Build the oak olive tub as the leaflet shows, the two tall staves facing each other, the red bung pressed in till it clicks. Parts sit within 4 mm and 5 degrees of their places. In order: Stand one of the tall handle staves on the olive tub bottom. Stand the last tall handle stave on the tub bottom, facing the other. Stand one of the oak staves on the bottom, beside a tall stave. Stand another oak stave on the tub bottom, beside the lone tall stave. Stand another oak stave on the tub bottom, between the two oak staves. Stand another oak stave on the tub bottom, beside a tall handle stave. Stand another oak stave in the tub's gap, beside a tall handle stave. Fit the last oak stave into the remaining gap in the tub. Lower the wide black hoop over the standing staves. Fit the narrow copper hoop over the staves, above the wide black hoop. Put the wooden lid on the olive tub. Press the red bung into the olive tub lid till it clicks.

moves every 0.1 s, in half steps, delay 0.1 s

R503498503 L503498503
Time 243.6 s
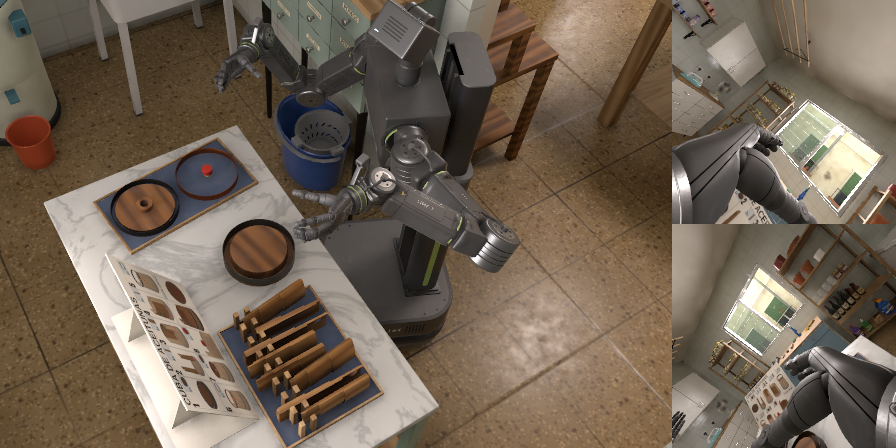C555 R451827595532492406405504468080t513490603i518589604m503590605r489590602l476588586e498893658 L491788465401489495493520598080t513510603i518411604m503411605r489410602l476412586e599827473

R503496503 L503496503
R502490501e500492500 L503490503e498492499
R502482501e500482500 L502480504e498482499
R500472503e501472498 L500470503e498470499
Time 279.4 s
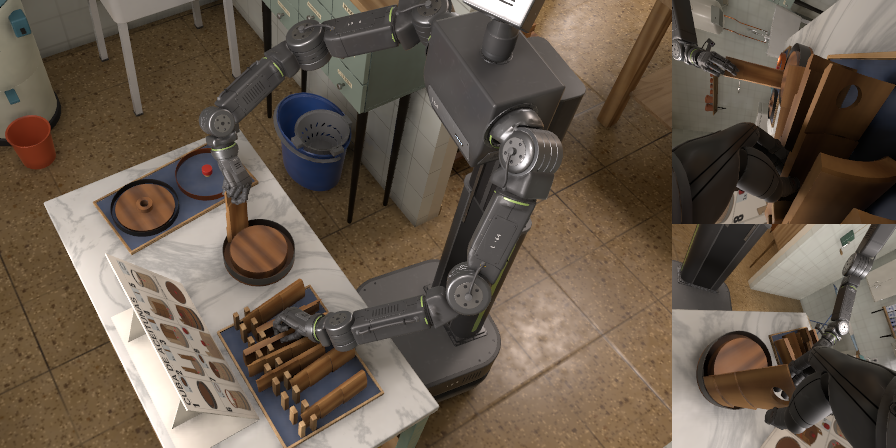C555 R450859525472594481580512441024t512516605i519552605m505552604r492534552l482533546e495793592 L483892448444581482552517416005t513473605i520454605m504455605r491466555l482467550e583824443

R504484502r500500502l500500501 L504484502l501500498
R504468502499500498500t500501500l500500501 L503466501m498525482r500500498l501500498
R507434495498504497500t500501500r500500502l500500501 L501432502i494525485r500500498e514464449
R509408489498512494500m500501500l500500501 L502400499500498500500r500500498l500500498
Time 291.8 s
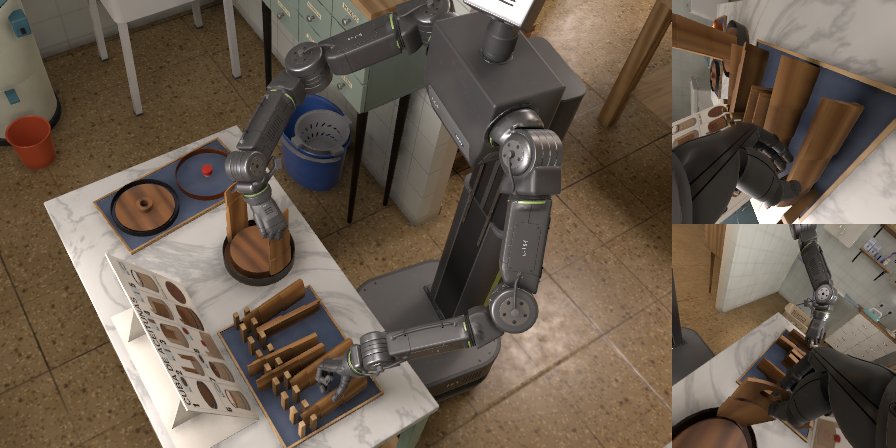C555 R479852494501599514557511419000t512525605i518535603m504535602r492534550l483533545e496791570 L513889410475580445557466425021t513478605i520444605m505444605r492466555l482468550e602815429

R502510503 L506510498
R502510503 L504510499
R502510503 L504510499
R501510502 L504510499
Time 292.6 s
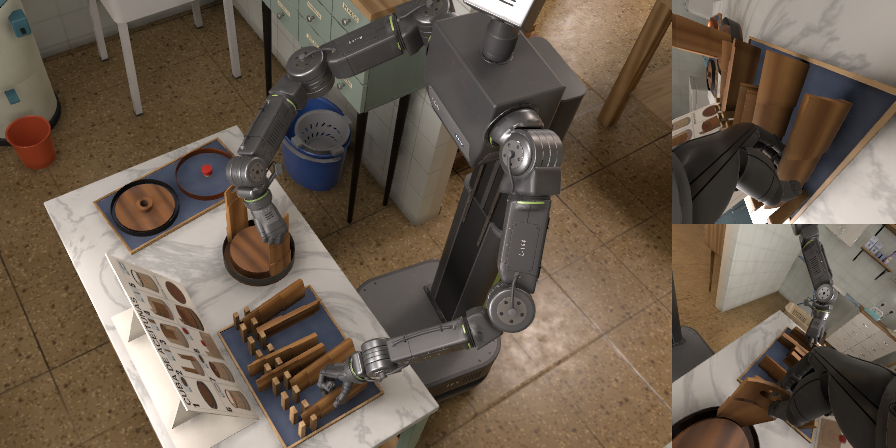C555 R479857494501599514557511419000t512525605i518535603m504535602r492534550l483533545e497794569 L514894409475580445557466425021t513478605i520444605m505444605r492466555l482468550e601816430

R502510503
R502510503
R502510503
R502508503
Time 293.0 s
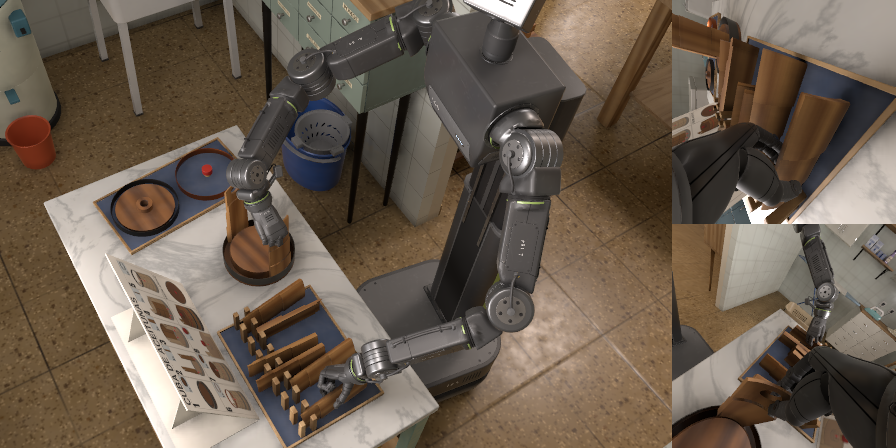C555 R479859494501599514557511419000t512525605i518535603m504535602r492534550l483533545e497795568 L514894409475580445557466425021t513478605i520444605m505444605r492466555l482468550e601816430

L502498503
hold
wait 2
Rt501513497i498493496m500494496 Lt500494500i500506500m500504501
R502500503t500501500i500501500m500500501 L501496502
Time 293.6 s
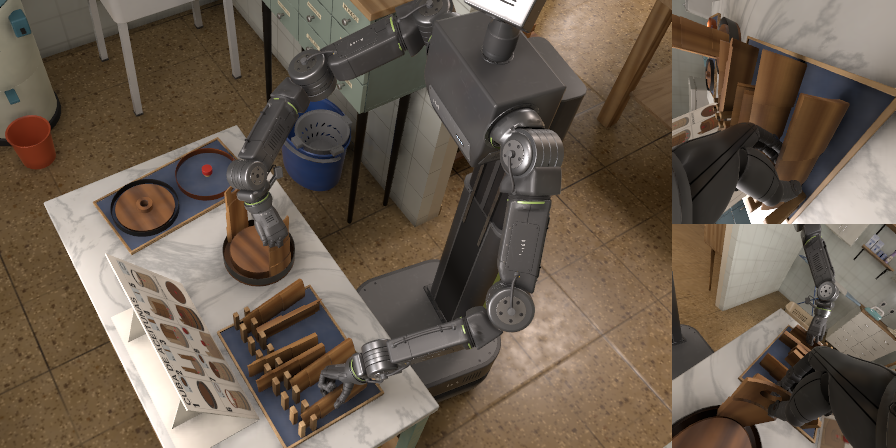C555 R479860494501599514557511419000t512524605i518535602m504535602r492534550l483533545e498795568 L514894409475580445557466425021t513478605i520444605m505444605r492466555l482468550e601816430

Rt500499500m500501500 Lt500494500i500506500m500505500
Rt500499500i500502500m500502500 L501496502t500494500i500506500m500506500
R502498503t500499500i500502500m500503500 Lt500495500i500506500m500506500
Rt500498499i500503500m500503500 Lt500499500i500501500m500506500
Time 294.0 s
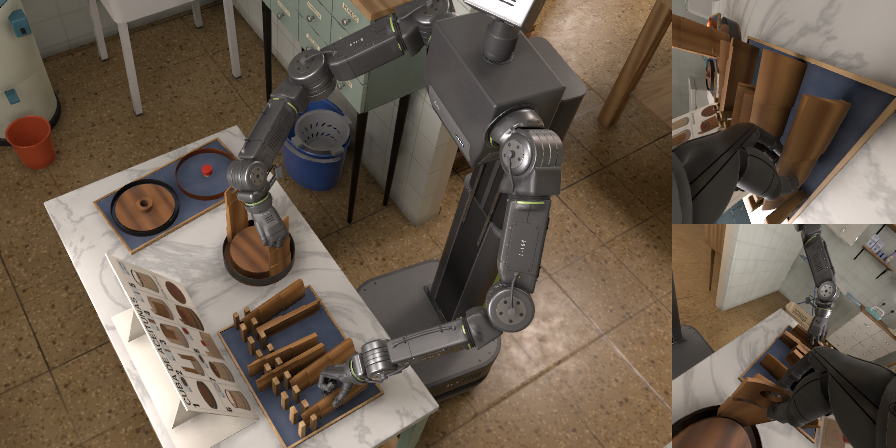C555 R479860494501599515557511419002t511522606i518537603m504536602r492534550l483533545e498795568 L514894409475580445557466425009t513472605i520450606m505450606r492466555l482468550e601816430

Rt501495499i501513502m500514502r500500502l500500501 Lt501488496i498507497m500505497l500499500
Rt501492499i502520503m501520503r500499502l500499502 Lt504468483i496516492m499513491r500500498l500499499
Rt501490499i502523502m501522502r500499502l499500503 Lt508454468i495524487m498521485l501500498
R499496503t500495500m501515502r499500502l500500503 L502494503t509453463i495526485m498523484r500500497l501500498
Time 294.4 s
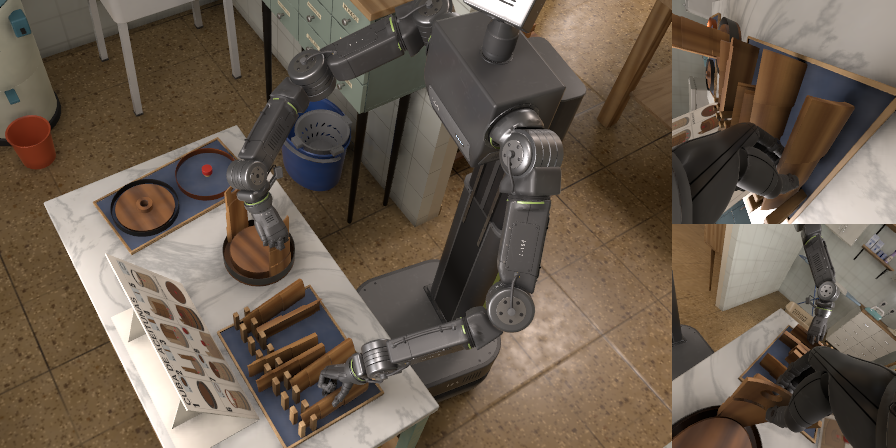C555 R479860494501599515557511419018t512518605i519548604m504549604r492534552l483533546e498795568 L514894409475580445557466425005t512470605i519452606m506452605r492466555l482467549e601816430

R501486504t500499500i500509500m500508501r500500502 L501482504i495527485m498524484l501500498
R502470503r500500502 L501466504t509455464r500500498l500500498
R501440502m500502500l500500501 L501430502i494527484r500500498l500500498
R502412499501506497500r500500501l500500501e481458511 L501396504m498524483r499500498l500500498
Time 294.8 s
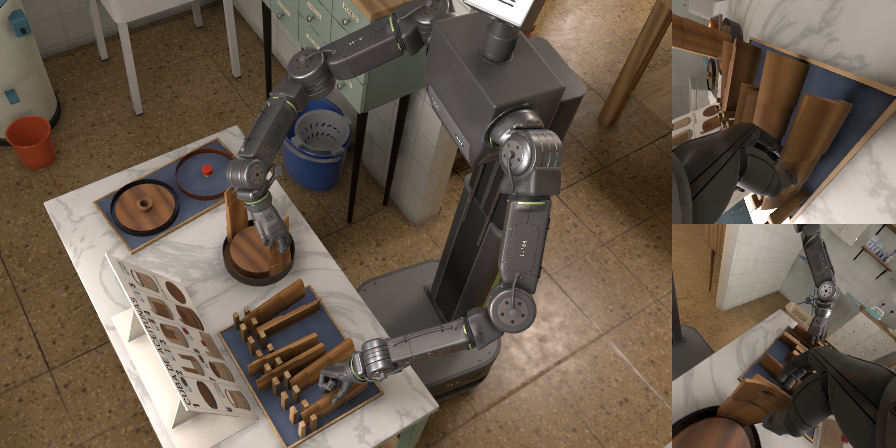C555 R479858494501599514558511419038t512513605i520564605m505564606r492533554l482533549e497794569 L514892409475580445557466425004t513469604i520452606m505452605r492466552l483467547e602815429

R497388488501516494500 L497374517500506507500
R493378476502530489500e479436495 L490368536501514519500r500500498l500499498
R488376462501542484500e483430485 L481376561503524532500
R487376456501548480500e487432477 L471390585504534545500
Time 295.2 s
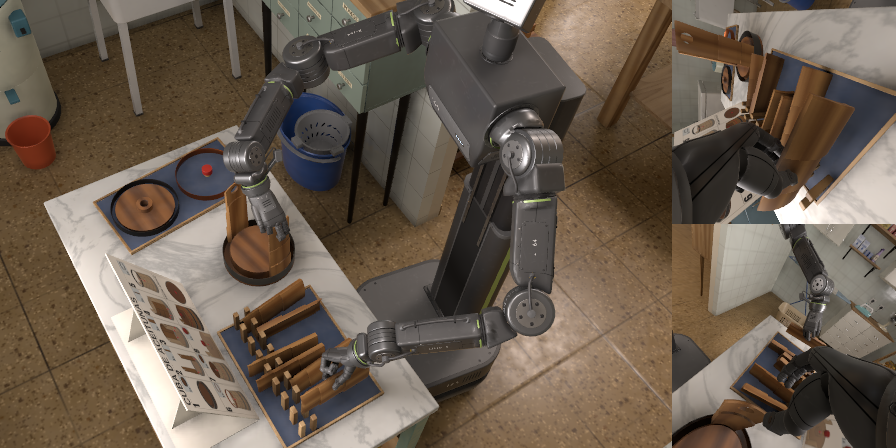C555 R478837491507599515548510413038t512513605i520564605m505565605r492533555l482533550e493782570 L513869412467578446556470422003t513468604i520452606m506452605r492466549l482467544e610806422

R486376454503552479500 L466398599504540553500r500499499l500499499
R484376455503552479500 L465402604504542555500
R485378452503554479500 L463404605505544557500
R486378454501552480500 L463404605505544557500
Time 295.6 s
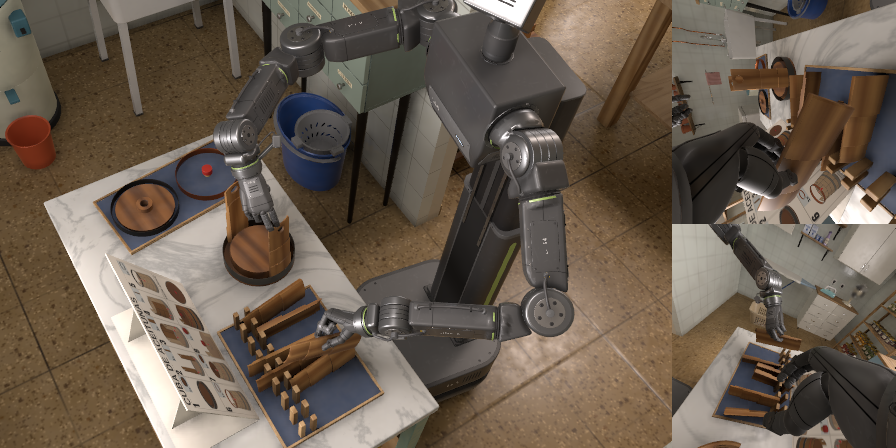C555 R476818483522597513523507403038t512513605i520564605m505565605r492533555l482533550e492774567 L506853427438566458544485412003t513468604i520452606m506452605r492465548l482466543e615803420

R487384456501550480500 L460404605505542557500t508456465r499499499e490524514
R488394462502546482500 L459404603505542557500e485556535
R492420471501536487500 L457406604505542557500
R495444482500524493500 L459406603505542557500
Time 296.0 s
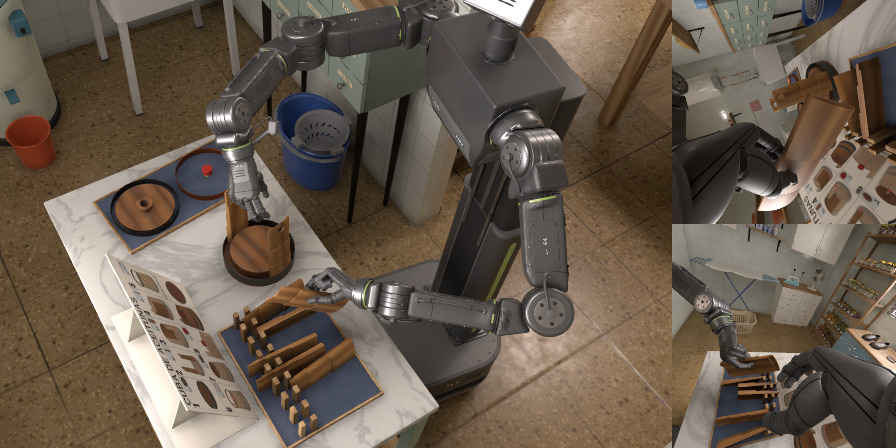C555 R473795473538593504490508401038t512513605i520564605m505565605r492533555l482533550e493762560 L497834448409537483519501402003t513468604i520452606m506452605r491465547l482465543e613809424

R497470492499512496500 L460410598504540555500
L463418588503538551500
L471438568503528539500
L482456548501520526500
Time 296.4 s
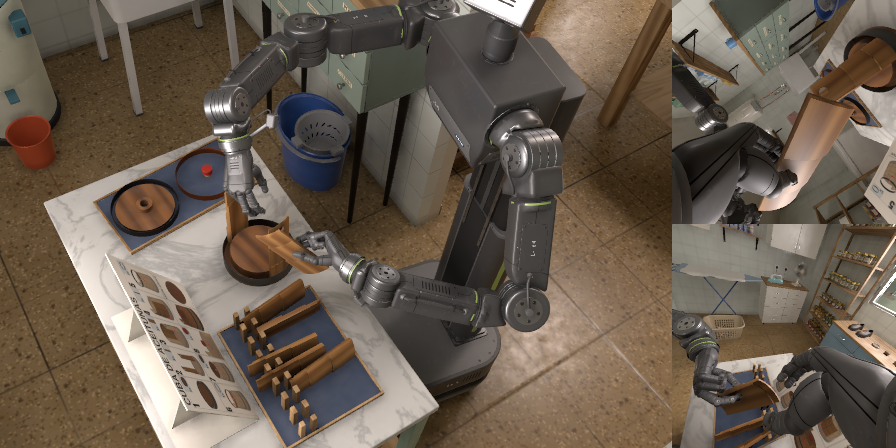C555 R473790471540591501482509402038t512513605i520564605m505565605r492533555l482533550e493761559 L491819463401509504496506400003t513468604i520452606m506452605r491464547l482465543e607820434

L492476527502510513500
hold
hold
hold
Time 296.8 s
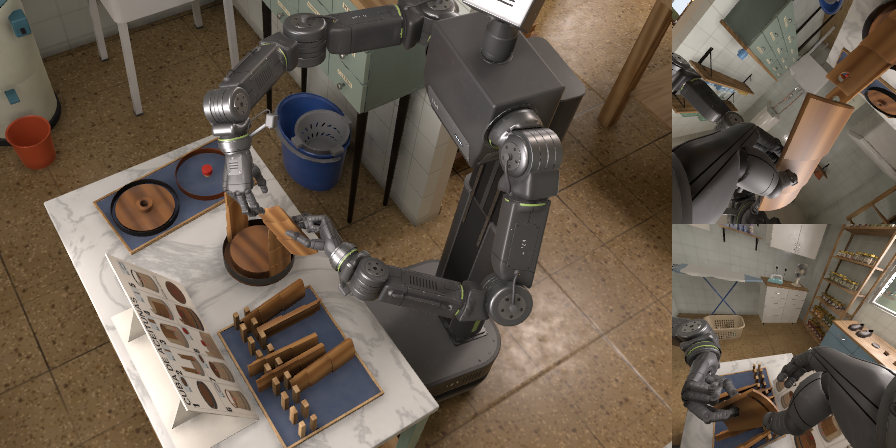C555 R473790471540591501483509402038t512513605i520564605m505565605r492533555l482533550e493761559 L488814470401498513487506401003t513468604i520452606m506452605r491464547l482465543e602824438

hold
L501498502
hold
R503498505
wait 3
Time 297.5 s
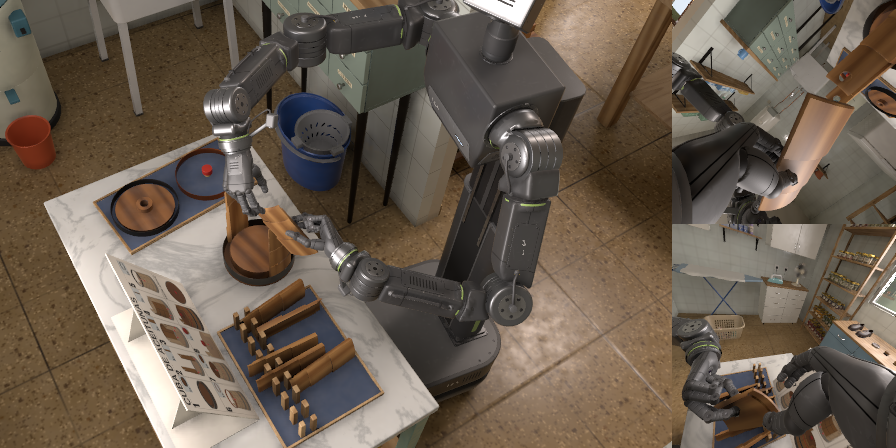C555 R473790471540591501483509402038t512513605i520564605m505565605r492533555l482533550e493761559 L488813470401498513487506401003t513468604i520452606m506452605r491464547l482465543e601824438

R508506504499498503500t500504500i500497500m500497500e499496503
R516514501499496506500t500506500i500495500m500495500
R524526500498494508500m500495500
R528534498500494510500t500505500i500495500m500495500
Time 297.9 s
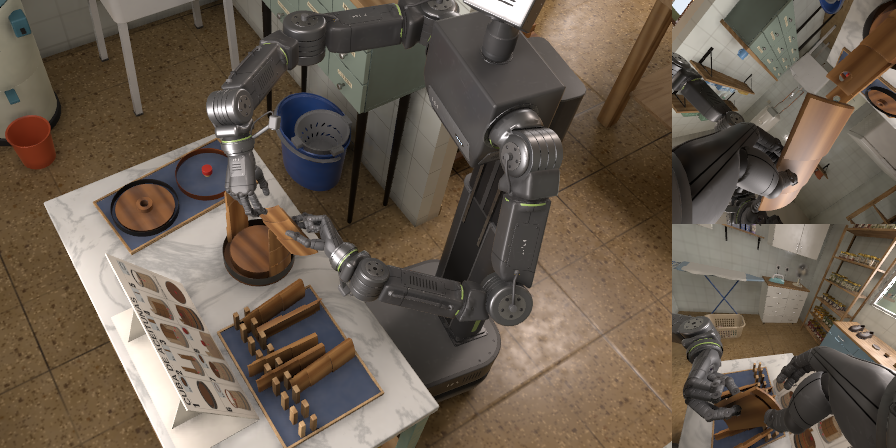C555 R474792471538592501484508402031t512517605i520561605m505561605r492533555l482533550e493760560 L488813470401498513487506401003t513468604i520452606m506452605r491464547l482465543e601824438

R526540499t500505500i500495500m500495500
R521540503498498504500t500505500i500495500m500495500
R515532504t500505500i500495500m500494500
R511522505t500505500i500495500m500494500
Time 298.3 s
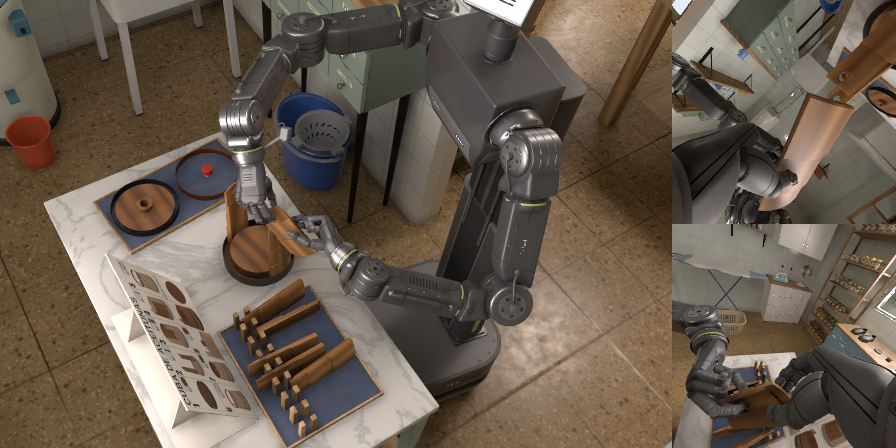C555 R478799471535594502486507401020t512523605i520555605m505556605r492533555l482533550e492763562 L488813470401498513487506401003t513468604i520452606m506452605r491464547l482465543e601824438

R508512504500500500500t500505500i500495500m500494500
Rt500506500i500495500m500494500
Rt500506500i500495500m500494500
Rt500506500i500495500m500496500
